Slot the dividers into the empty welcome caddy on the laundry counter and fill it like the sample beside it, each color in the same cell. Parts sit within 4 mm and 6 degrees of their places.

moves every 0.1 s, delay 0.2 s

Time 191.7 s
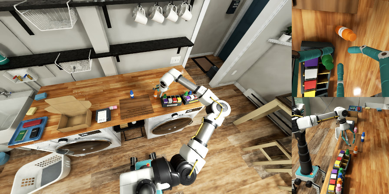C554 R525684403500592538522463590040t500474700i523513700m477513700e595622322

R423497509502494501500
R423496509502494501500
R422497509502495501500e442495521
R423497509503495501500
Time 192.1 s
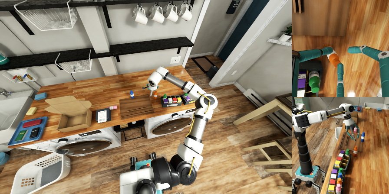C554 R505683406497592540518462591040t500474700i523513700m477513700e579620331

R423497509503495501500
R426498509503494501500
R430500508503494501500
R438501507503495501500
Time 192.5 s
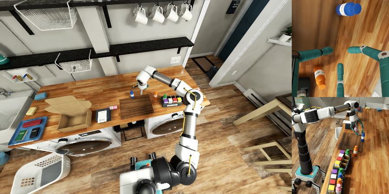C554 R482683410494591541513460591040t500474700i523513700m477513700e560619336

R449503505502496501500
R463504503502497501500
R476505502
hold
